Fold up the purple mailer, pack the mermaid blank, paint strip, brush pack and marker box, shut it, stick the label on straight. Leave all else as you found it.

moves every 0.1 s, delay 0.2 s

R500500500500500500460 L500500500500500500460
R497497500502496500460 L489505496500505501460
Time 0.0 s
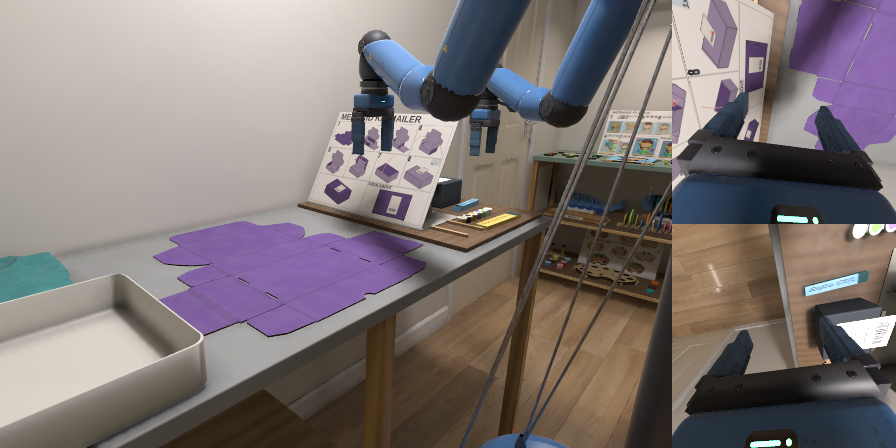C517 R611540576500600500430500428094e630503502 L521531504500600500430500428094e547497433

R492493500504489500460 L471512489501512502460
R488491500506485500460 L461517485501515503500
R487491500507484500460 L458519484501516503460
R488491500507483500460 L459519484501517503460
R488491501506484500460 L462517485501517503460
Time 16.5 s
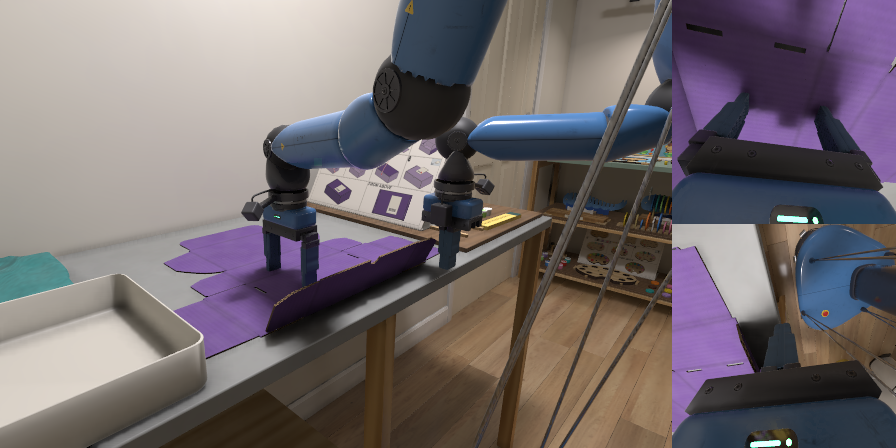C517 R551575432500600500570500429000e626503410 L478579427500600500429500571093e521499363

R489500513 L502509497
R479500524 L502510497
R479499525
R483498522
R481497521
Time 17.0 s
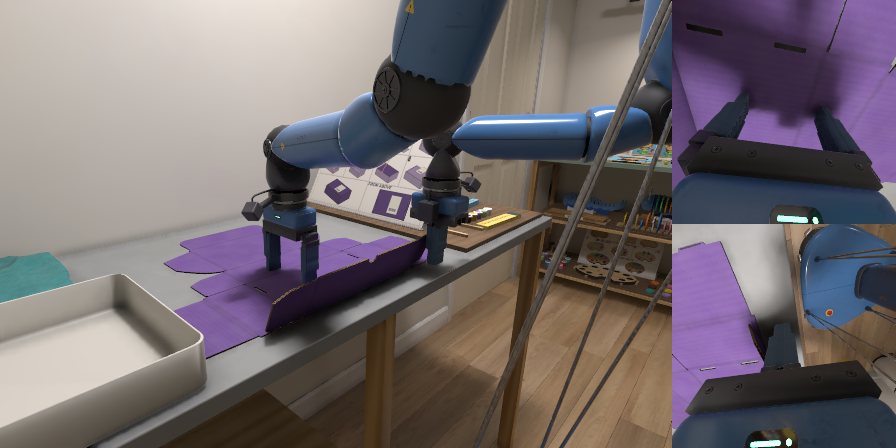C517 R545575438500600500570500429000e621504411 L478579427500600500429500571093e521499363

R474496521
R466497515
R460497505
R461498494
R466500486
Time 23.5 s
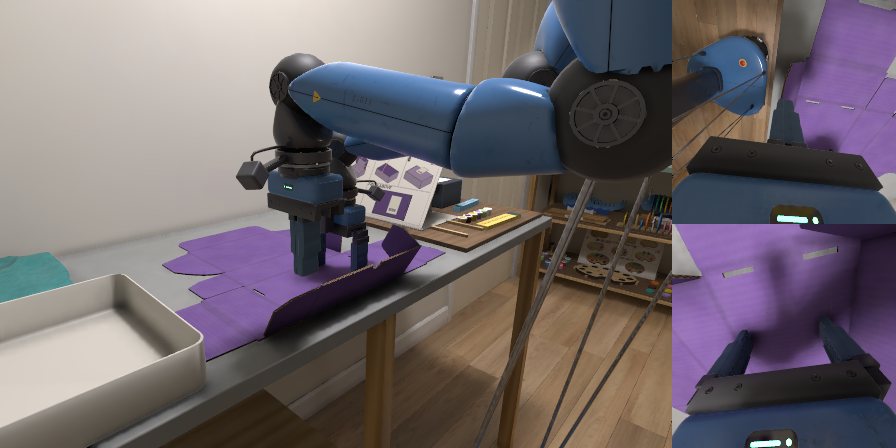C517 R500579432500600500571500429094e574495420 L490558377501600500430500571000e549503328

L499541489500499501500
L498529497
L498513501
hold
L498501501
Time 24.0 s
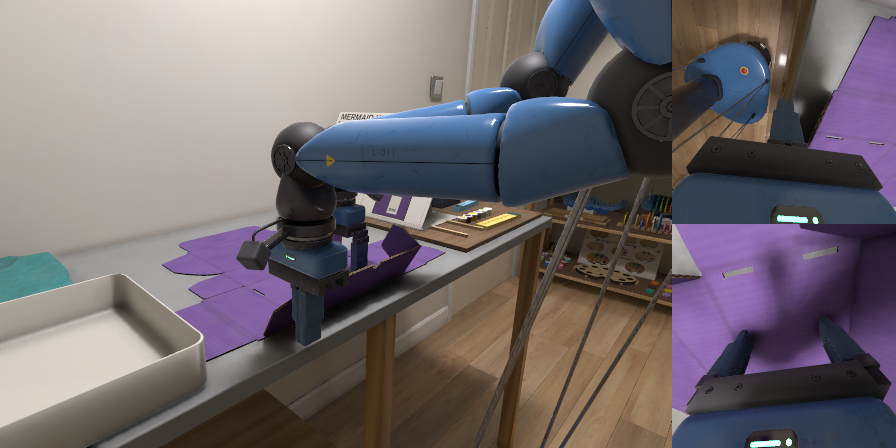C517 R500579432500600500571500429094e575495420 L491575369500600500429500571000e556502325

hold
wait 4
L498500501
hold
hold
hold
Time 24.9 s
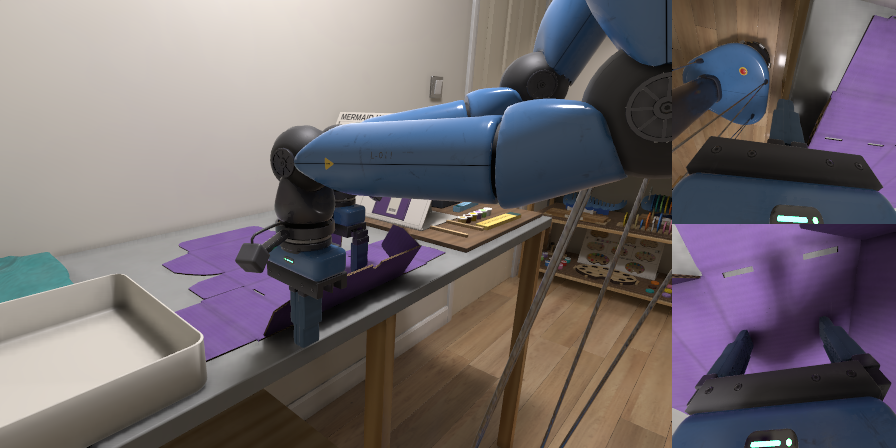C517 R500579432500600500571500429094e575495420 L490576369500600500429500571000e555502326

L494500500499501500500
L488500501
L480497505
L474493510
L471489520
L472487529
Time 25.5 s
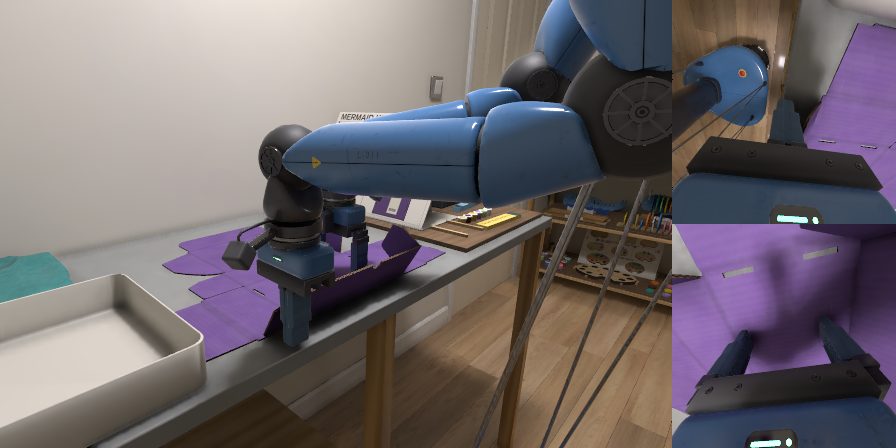C517 R500579432500600500571500429094e575495420 L484575370500600500430500571000e549503330

L483488539
L497491546
R505511499500500500500 L509495542
L516498535
L521503526
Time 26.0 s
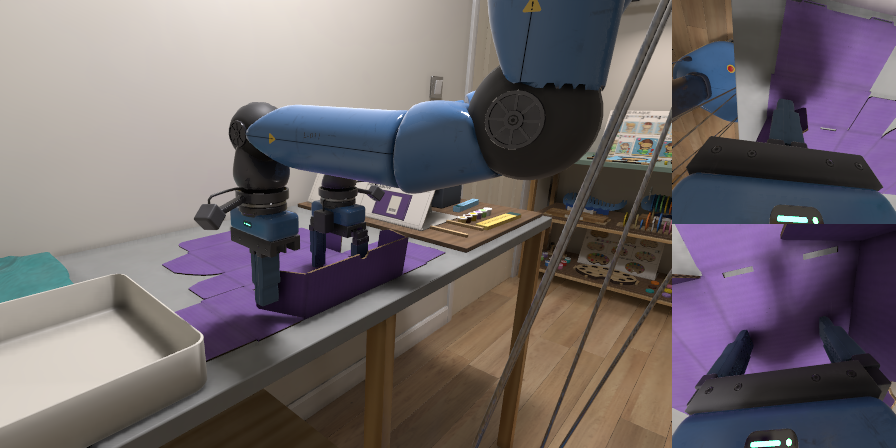C517 R500579432500600500571500429094e575495420 L475569387500600499430500571000e537504338

L525507520
L527511512
L526512506
L522511500
L513508498
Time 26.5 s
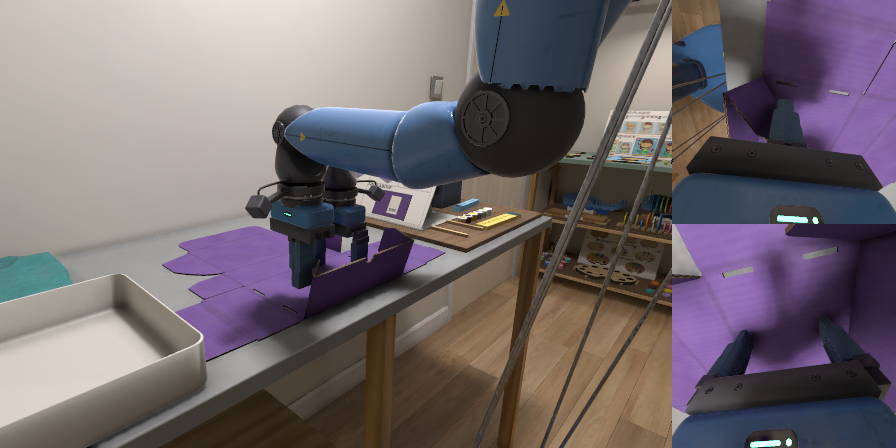C517 R500579432500600500571500429094e575495420 L489572401499600499430500571000e538504338

L487502500
L461497504
L450495506
L450495506
L450496506
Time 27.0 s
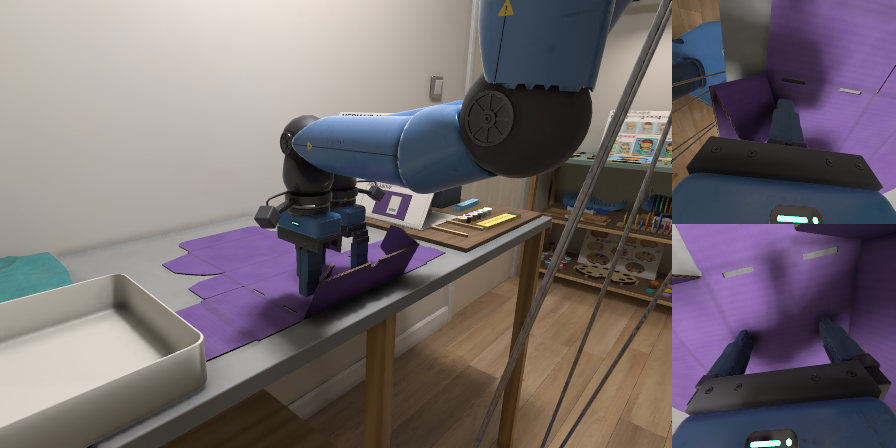C517 R500579432500600500571500429094e575495420 L483573401500600500430500571000e533504343

L450498506
L451501505
L450504504
L450505504
L452506504
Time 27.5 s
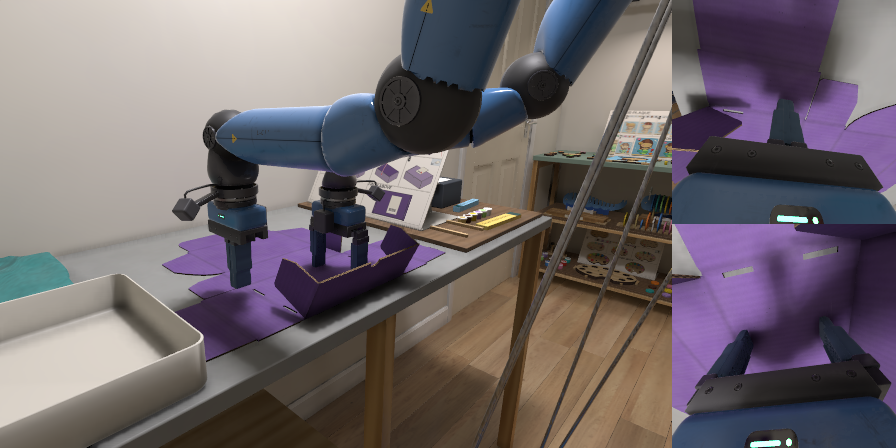C517 R500579432500600500571500429094e575495420 L456573404500600499430501571000e514499356

L465511504
L479515504
L491511503
L497504501
hold
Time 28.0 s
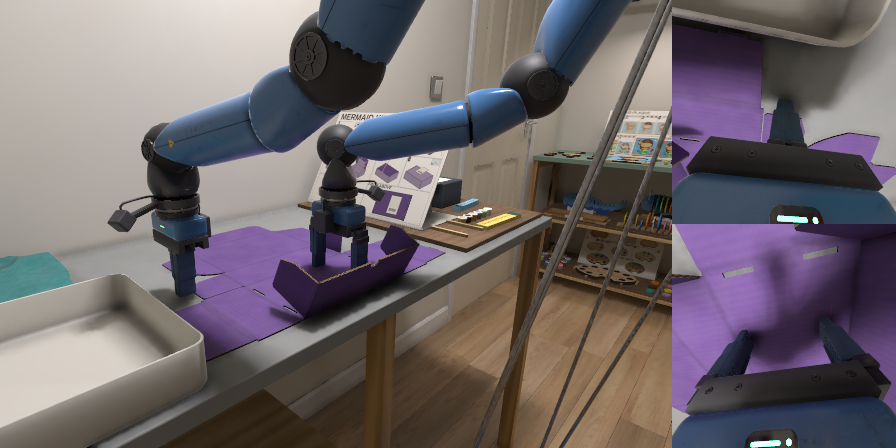C517 R500579432500600500571500429094e575495420 L437578406500600499430501571000e498491364

hold
hold
hold
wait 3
L501504502
L503506504
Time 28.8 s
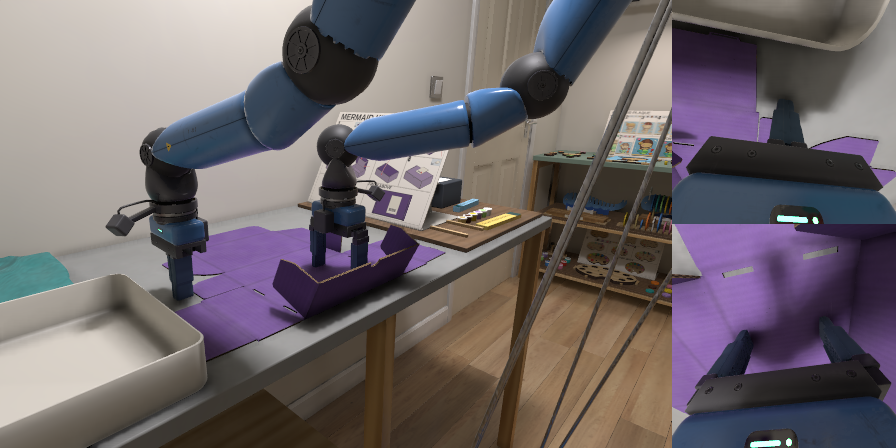C517 R500579432500600500571500429094e575495420 L437579406500600499430500571000e498490365

L505504506
L506504508501501499500
L504503506
L504501505
L504497504
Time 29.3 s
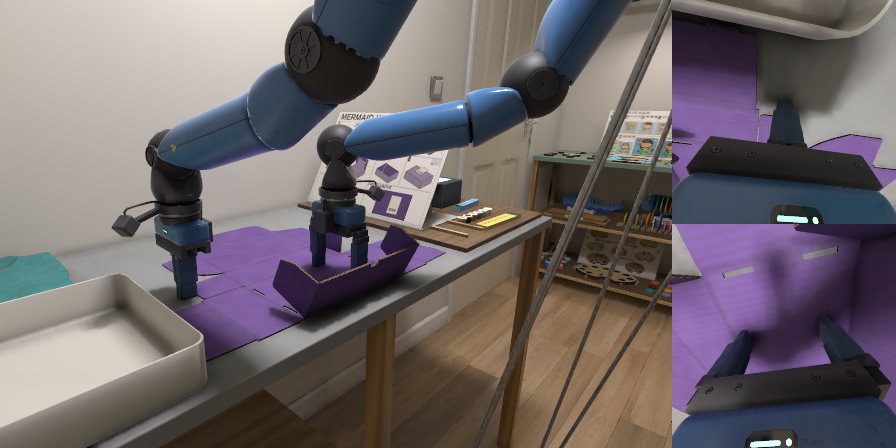C517 R500579432500600500571500429094e575495420 L438579407500600500430500571000e498490365

L504493504
L506488506
L508484508
L511483511
L514484513
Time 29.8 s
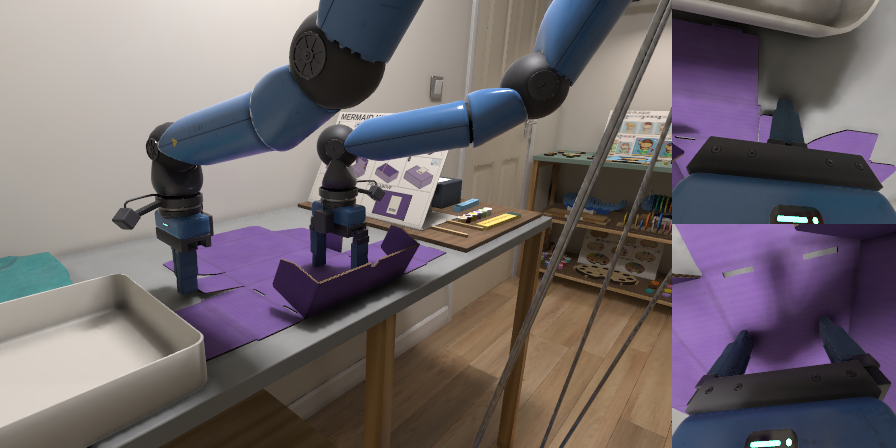C517 R500579432500600500570500429094e575495420 L439575408499600500430500571000e501492364

L517489516
L518494518
L521496522500500499500
L524496525
L524501525
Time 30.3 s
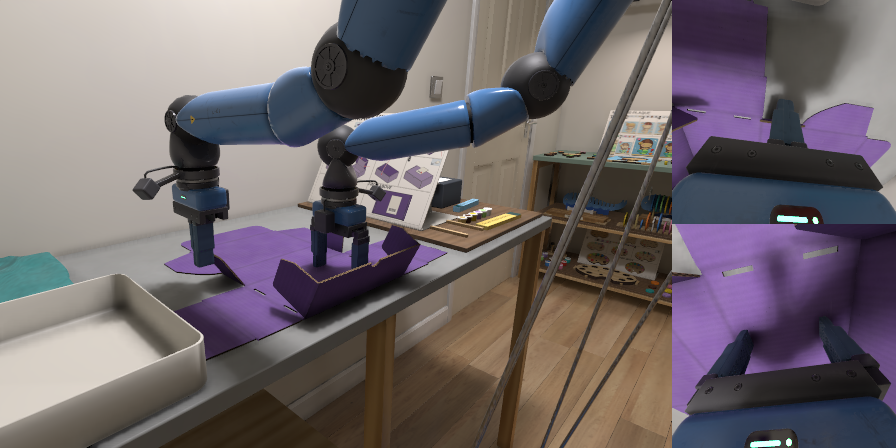C517 R500579432500600500570500429093e575495420 L445567414500600500430500572000e505494364

L521508522
L518515520
L516520518
L512523513
L506519508500500500540
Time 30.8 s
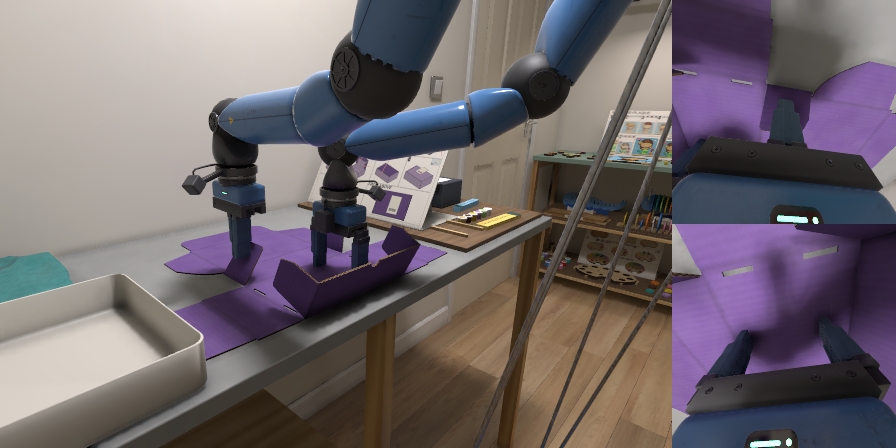C517 R500579432500600500570500429093e575495420 L459570427500600500430500571000e510493370

L500497503500500499540
L495474499501500499540
L490465495501500500540
L486467491500500500540
L481470487499500500540
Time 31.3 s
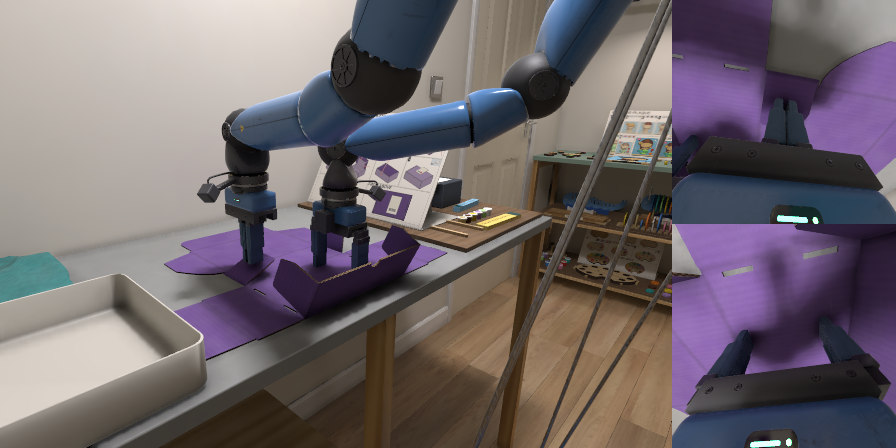C517 R500579432500600500570500429093e575495420 L460568429500600500430500571020e510494369

L479476485499500499540
L486489491500500499538
L495501497
L499504500
hold
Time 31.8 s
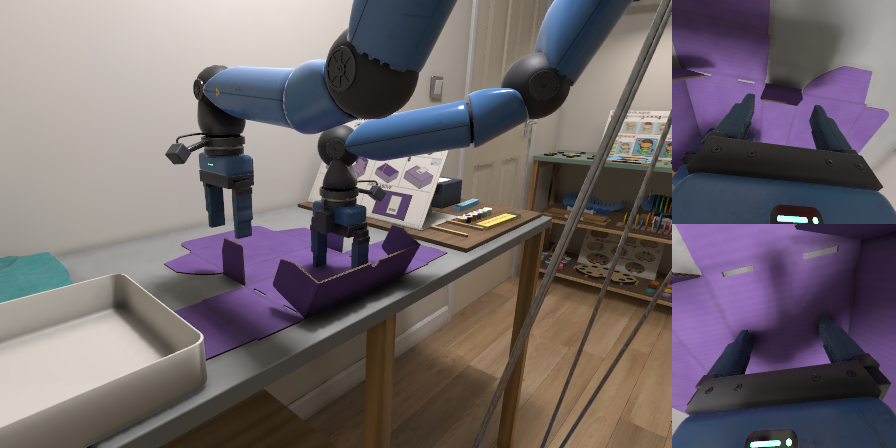C517 R500579432500600500570500429093e575495420 L453556424500600501430500571092e508494367

hold
hold
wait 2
L498502501
hold
hold
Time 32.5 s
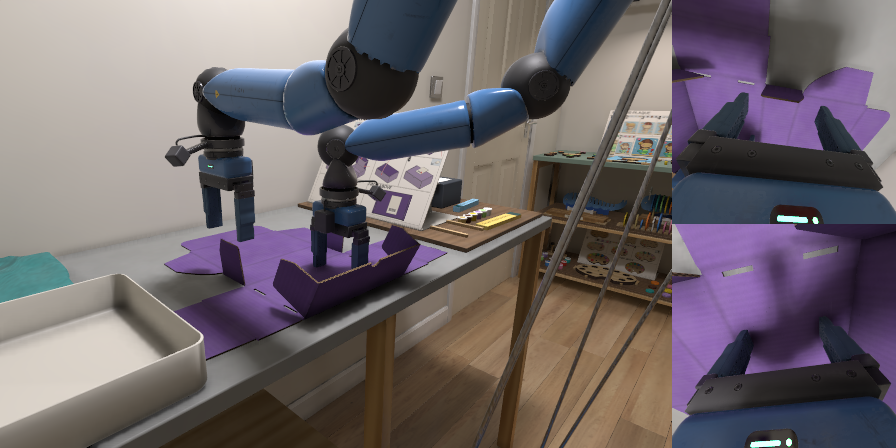C517 R500579432500600500570500429093e575495420 L453557424500600500430500571094e508494367

hold
L499514500
L500527500
L501532499
L501529499
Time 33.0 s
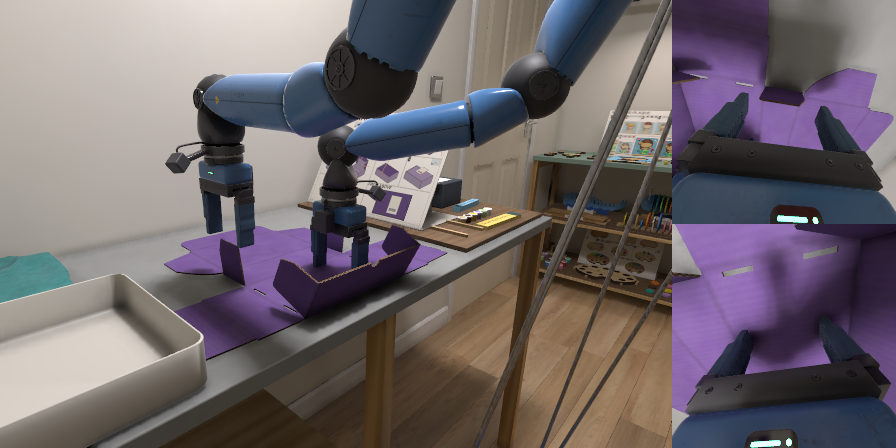C517 R500579432500600500570500429093e575495420 L453563423500600500430500571094e508494367

L503518497
L504505495
L506497493
L507492492499500500500
L509489490
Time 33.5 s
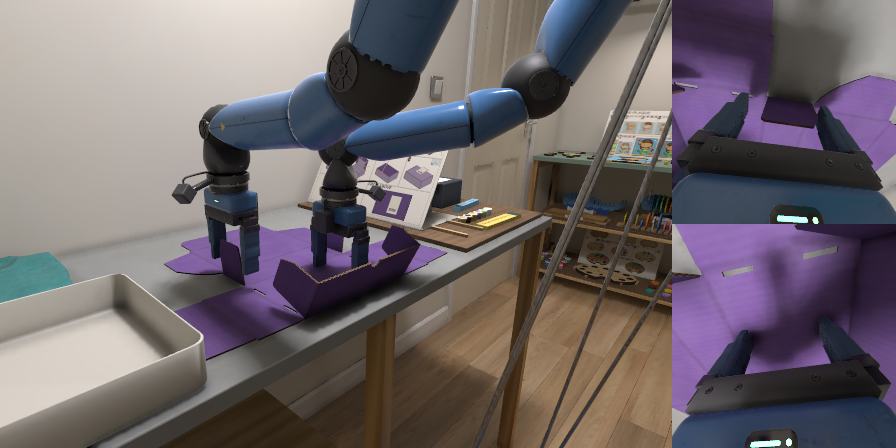C517 R500579432500600500570500429093e575495420 L455570421500600501430500571094e510495365

L512487487498500498500
L515485484496500496500
L518485481493500493500
L520488479492500492500
L519491479492500492500
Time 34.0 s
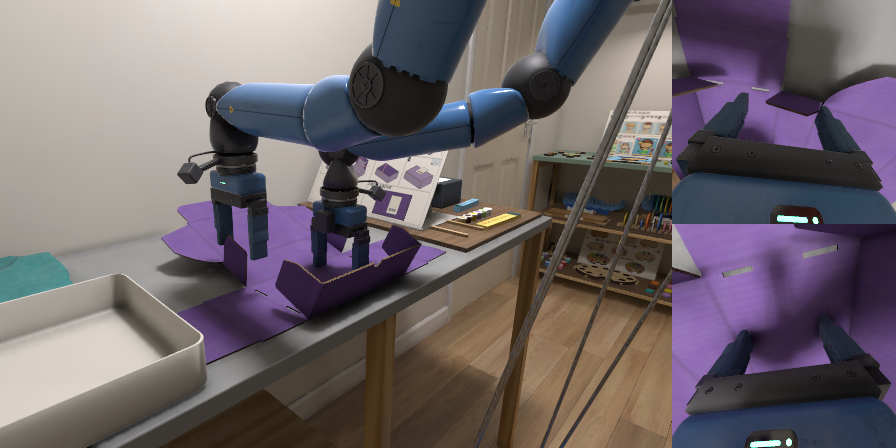C517 R500579432500600500571500429093e575495420 L461560415503600497430504571094e515498360

L519496480493500493500
L518501481494500494500
L517506481
L517509481
L516512482497500497500
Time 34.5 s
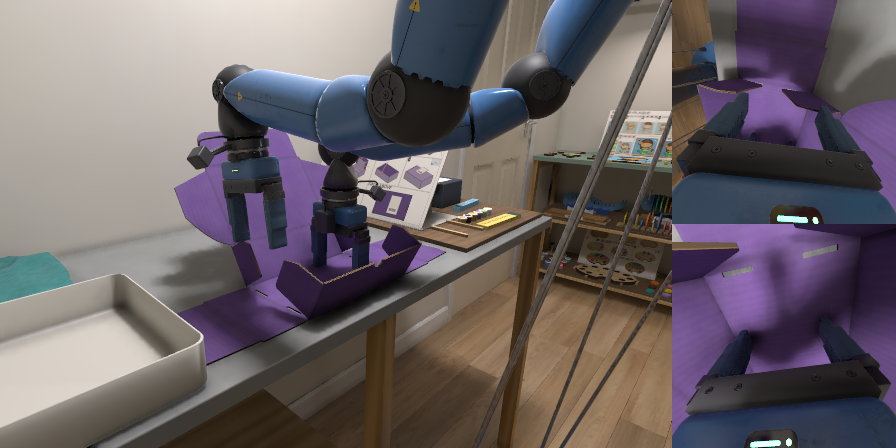C517 R500579432500600500571500429093e575495420 L471556405510599489431515571094e520501355

L513514486
L508513491500500500500
L503510496502500502500
L500508498502500501500
L500509499501500500480
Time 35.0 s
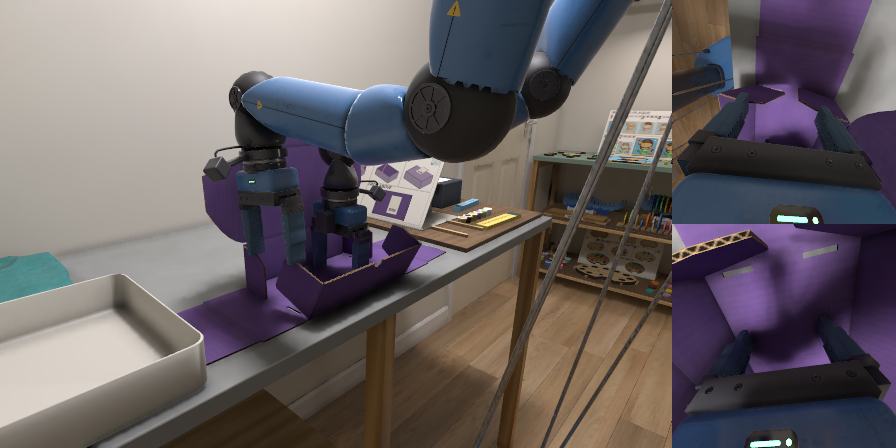C517 R500579432500600500571500429093e575495420 L476559399508599491431511571094e527503348

L497510502502500502500
L495511505503500503462
L494512506504500503500
R503507501 L494512506504500503460
R505492501 L496509504503500503470
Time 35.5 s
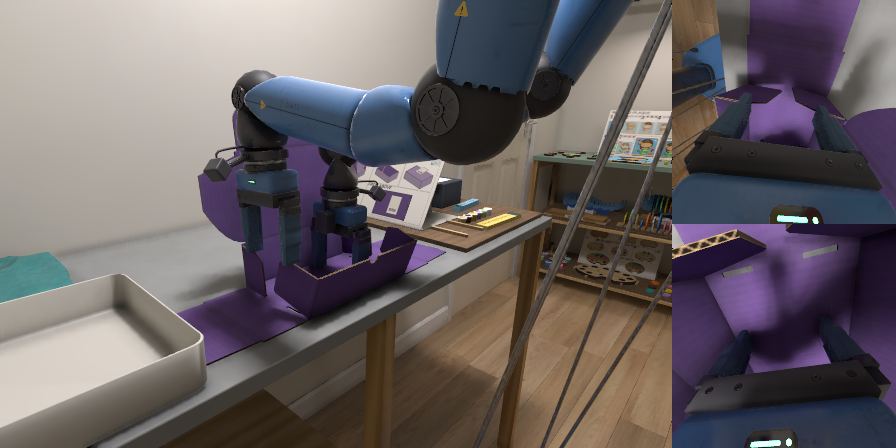C517 R500579432500600500571500429093e575495420 L474559401504600495431506572079e528503347

R508473502 L497506502502500502500
R508459506 L499504500
R513458509
R517463515 L501505499
R520469520
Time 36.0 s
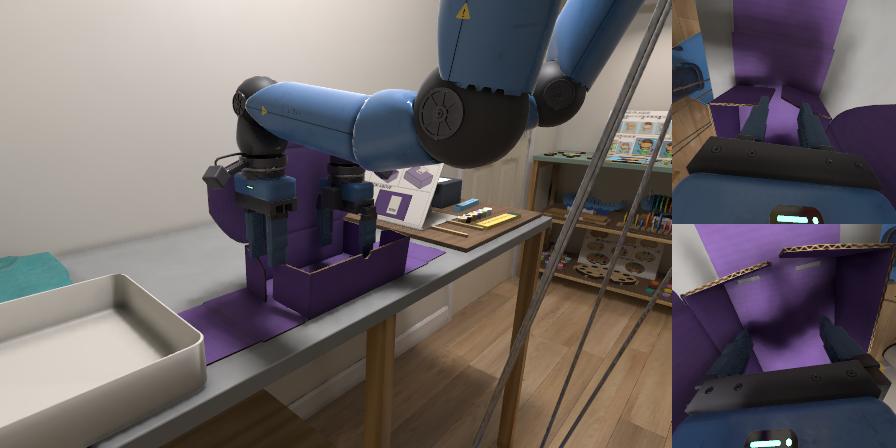C517 R505564434499600500571500429094e583499419 L473561403499600500431500572042e529504346

R525482525500501499500
R528495526 L501505499
R519500517
hold
hold
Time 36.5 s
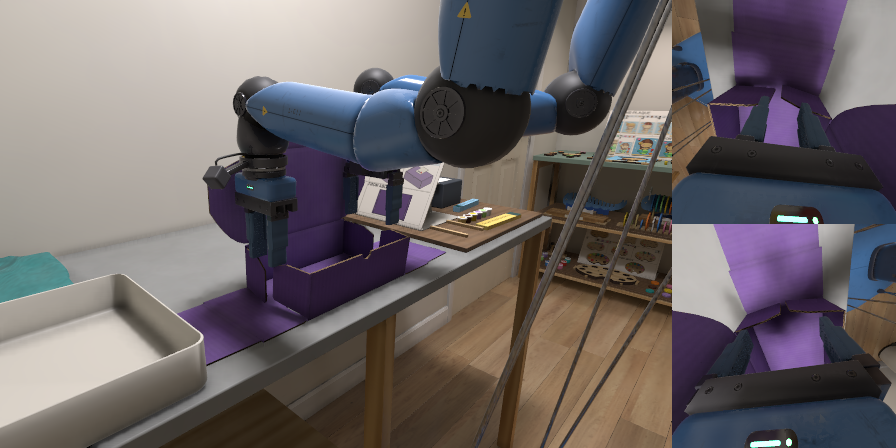C517 R517555445500600500570500429094e593502421 L473561403499600500431499572041e529503346

R499500500
R500502500
R501508500500499500500
R502514501500498500500
R501513501
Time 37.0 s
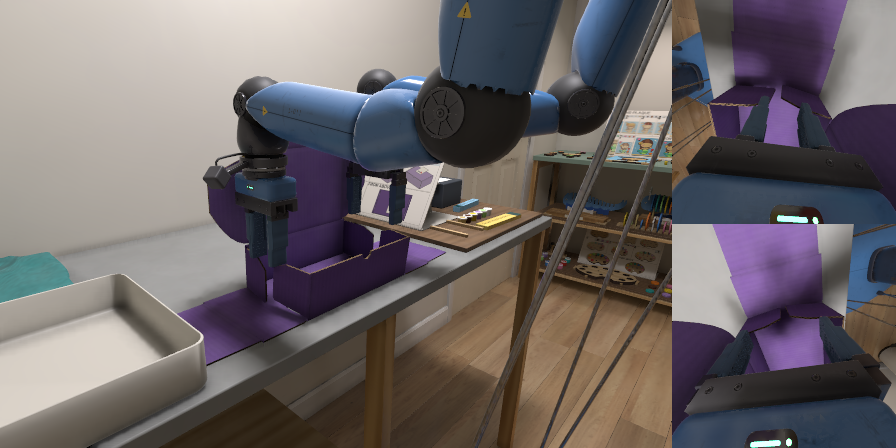C517 R518557445500600500571500429094e593502421 L473561403499600500431499572041e529503346

R500509500500499500497 L501503499499499499515
R499505500 L501491499500495499500
R500506500500500500497 L501479499500491499500
R501506499500501500497 L500482499499487500500
R502507499 L500494500499484500500
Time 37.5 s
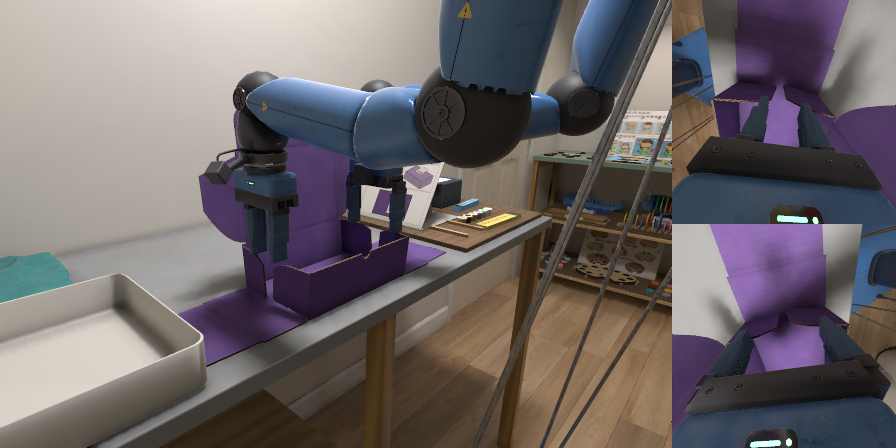C517 R517560446500600500572500430094e593502421 L473558403500600500427500568044e529503346

R502507499500500500497 L500500501500483500500
R502508499 L500500500500482500500
R502508499500500499497 L500500500500482500500
L500500500500482500500
R502508499500500500497 L500500500500482499500
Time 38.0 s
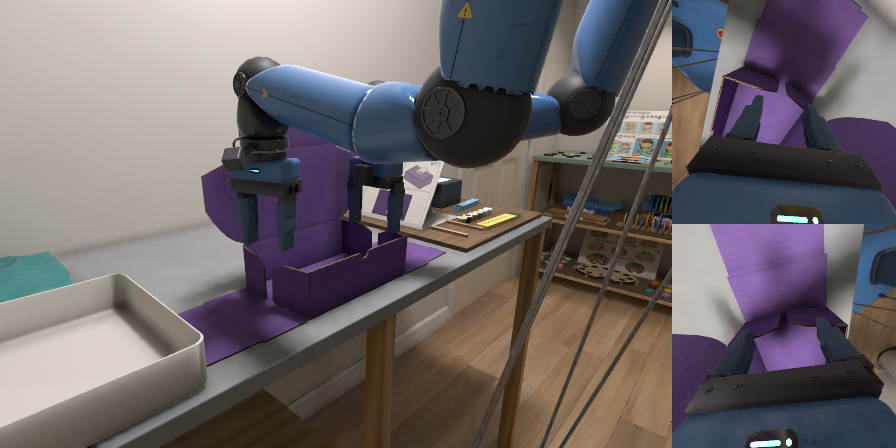C517 R517560446500600500572500430083e593502421 L473555402500600500408500539056e529503346

R502509499 L500500500500483499500
R502508499499500499497 L499500500500483500500
R503509499 L499500500500483500500
R502508499500500500497 L500500500500482500500
L500501501500482500500
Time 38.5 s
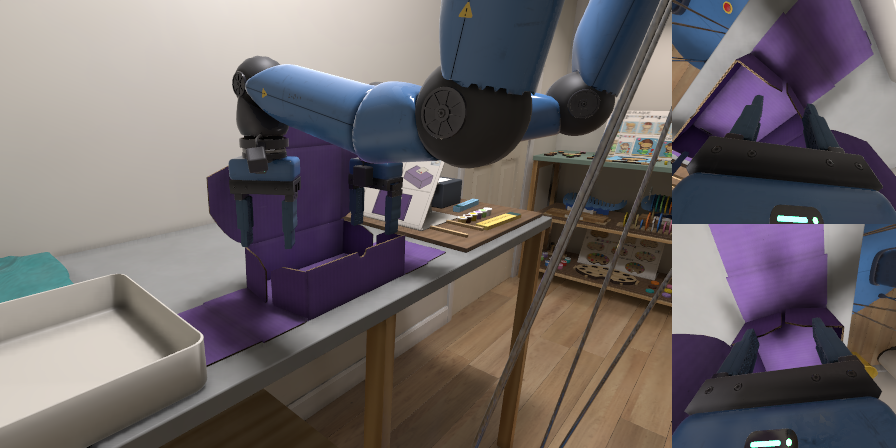C517 R517561446500600500572500430076e593502421 L473555402500600500400500505056e529503346

R502508500500500499497 L500501501500483500500
L500500501500483500500
R501508500500500500497 L500500500500482500500
L499501500500482500500
R501508500500500500497 L499501500500483500500
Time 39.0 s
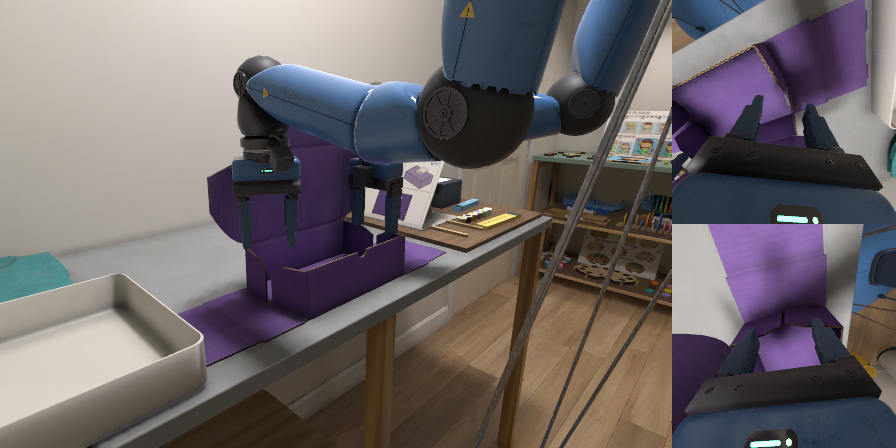C517 R517561446500600500572500430073e593502421 L474555402500600500404500471056e530504346

R501508500500500500497 L500500501499483500500
R501508500500500500497 L500500501499483500500
R501508500500500500497 L499500501500482500500
R501508501500500500497 L499501500500482500500
R501508501500500500497 L499501500500484500500
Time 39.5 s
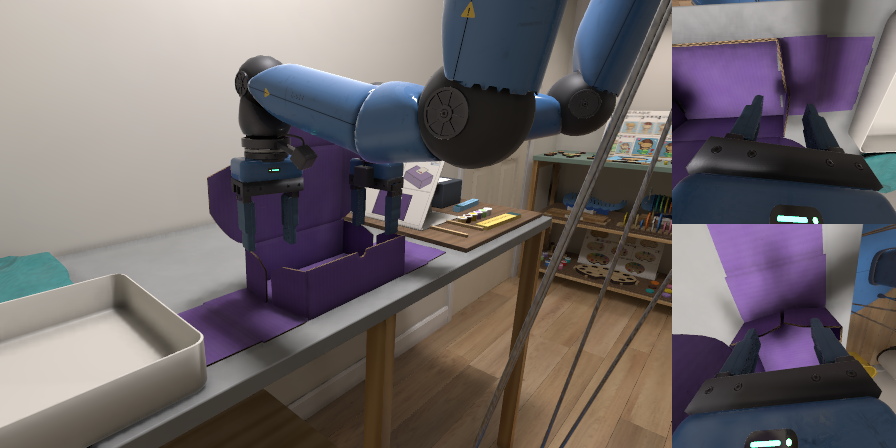C517 R518561446500600500572500430071e593502421 L474554402500600500420499440056e530504346

R501508501501500500497 L499501501500491499500
R501508501501500500497 L499500501500497499500
R500508501500500500497
R500508501500500500497
R500508501501500500496
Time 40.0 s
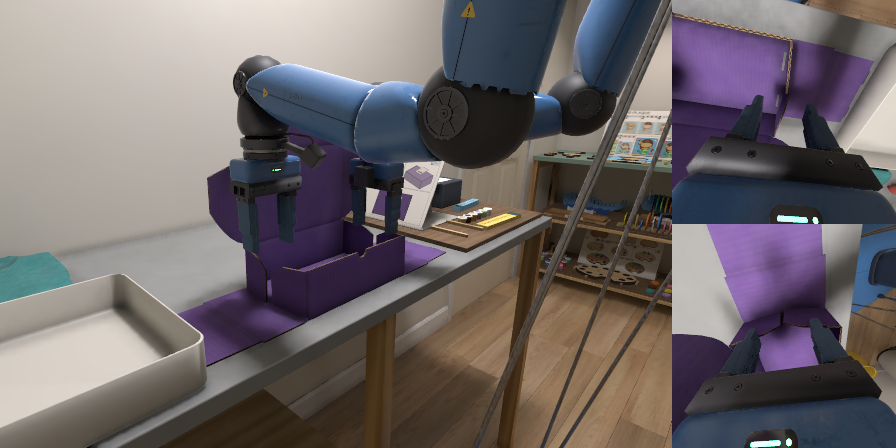C517 R518561445500600500572500430070e593502421 L474554401500600500430500428056e529504346

hold
R500507501500500500510 L499512501500500500488
R500506501 L499532501
R500505501 L499544501
L500547502
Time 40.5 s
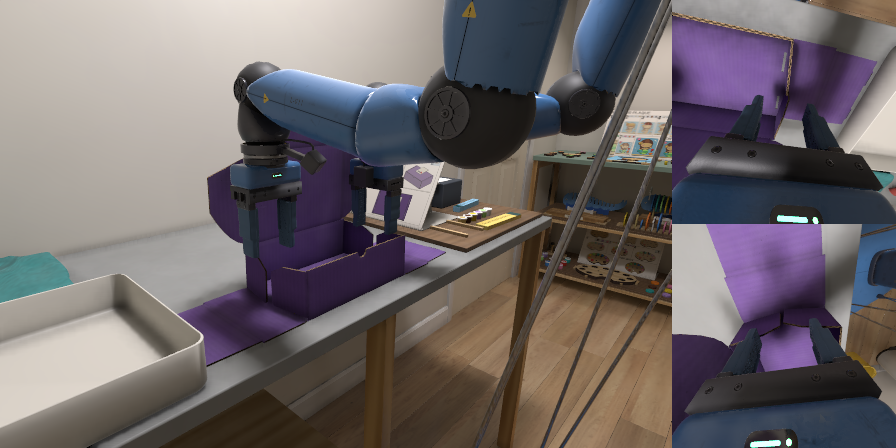C517 R518561445500600500572499430068e593502421 L474561402500600500430500428054e530504345

L500539502500501501496
L500524502
L500511502501500500488
L500505502
L500503502500500500500
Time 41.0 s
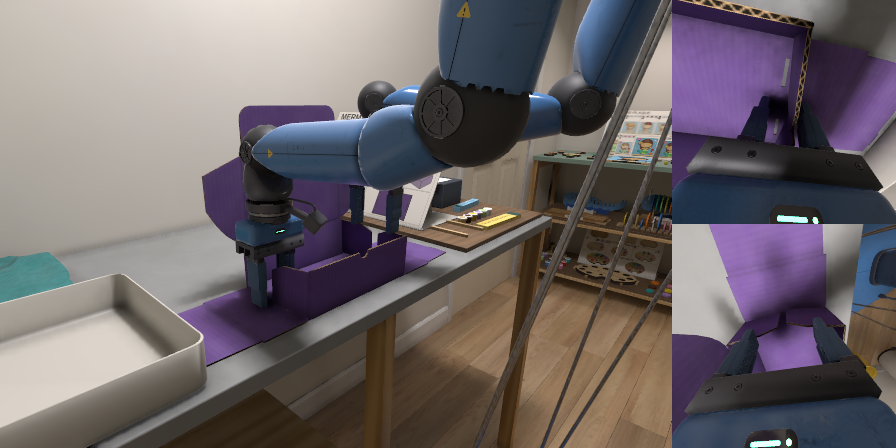C517 R517560446499600500572501430077e593502420 L474578402500600500430500429028e529503347

L500501502
hold
hold
L499501501500500500472
hold
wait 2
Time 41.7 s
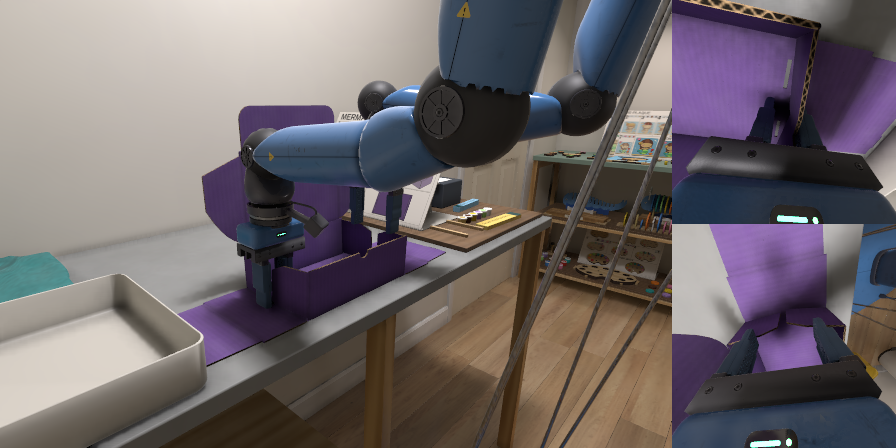C517 R517560446499600501572501430078e593502420 L475579402500600500430500429028e529503347

L499501501
hold
hold
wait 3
R506491506498503499460
R512478511496507499460
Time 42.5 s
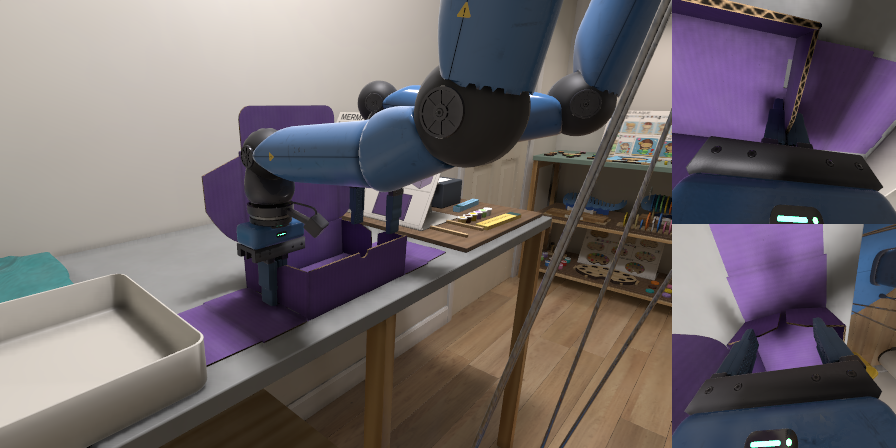C517 R517560446499600501572501430078e593502420 L475579402500600500430500429007e529503347

R513482512494511500460
R515495510493515500500
R515502509492516499460
R514505508492516499460
R514505508493516500462
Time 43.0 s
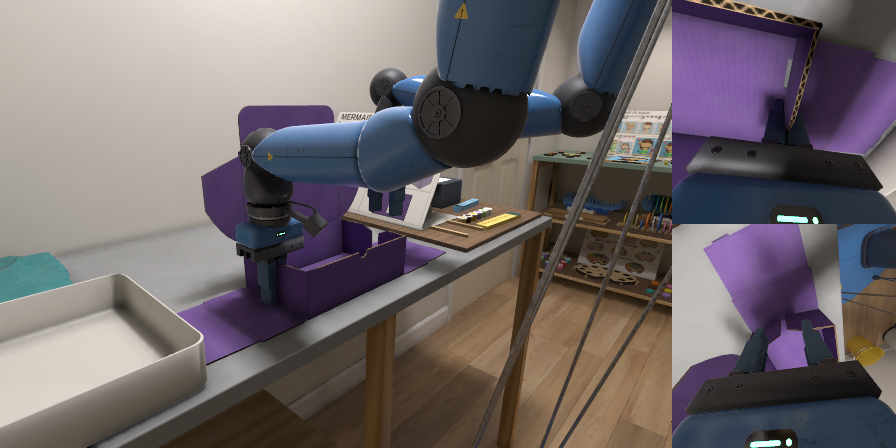C517 R525555451499599489554491416038e597502422 L474579403500600500430500429007e529503347

R514505509493516500500
R514505509492516500500
R514505508492516500500
R514505508492516500500
R513505509492515500500
